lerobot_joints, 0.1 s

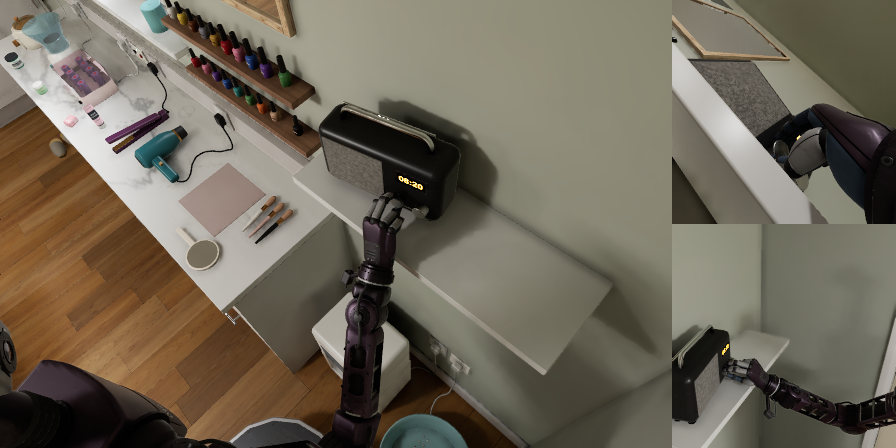R joints 23 28 -8 108 -67 -9 73, 605 -221 54, 100 -10 0, 3 32 95, 18, tips 14 24 104, 20 55 105, 5 56 106, -8 36 47, -18 35 43. Torso joints 879. Camera 193 -436 711, 42 37 -83, 48 -86 -14
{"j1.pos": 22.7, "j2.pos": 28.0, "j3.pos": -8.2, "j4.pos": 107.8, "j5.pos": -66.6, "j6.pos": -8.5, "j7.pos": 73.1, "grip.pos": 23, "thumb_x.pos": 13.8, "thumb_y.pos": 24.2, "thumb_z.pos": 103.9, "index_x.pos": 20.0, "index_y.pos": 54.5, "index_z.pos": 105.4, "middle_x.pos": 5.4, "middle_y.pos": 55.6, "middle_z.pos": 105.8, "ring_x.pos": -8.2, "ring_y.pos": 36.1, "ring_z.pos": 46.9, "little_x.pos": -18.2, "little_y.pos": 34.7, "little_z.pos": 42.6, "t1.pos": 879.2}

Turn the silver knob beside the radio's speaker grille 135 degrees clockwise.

{"j1.pos": 22.0, "j2.pos": 20.9, "j3.pos": -4.8, "j4.pos": 107.6, "j5.pos": -68.6, "j6.pos": -9.7, "j7.pos": 77.1, "grip.pos": 4, "thumb_x.pos": 15.7, "thumb_y.pos": 46.7, "thumb_z.pos": 95.2, "index_x.pos": 18.7, "index_y.pos": 43.1, "index_z.pos": 102.0, "middle_x.pos": 4.8, "middle_y.pos": 40.9, "middle_z.pos": 99.6, "ring_x.pos": -8.3, "ring_y.pos": 35.4, "ring_z.pos": 46.5, "little_x.pos": -17.7, "little_y.pos": 34.0, "little_z.pos": 43.3, "t1.pos": 879.6}
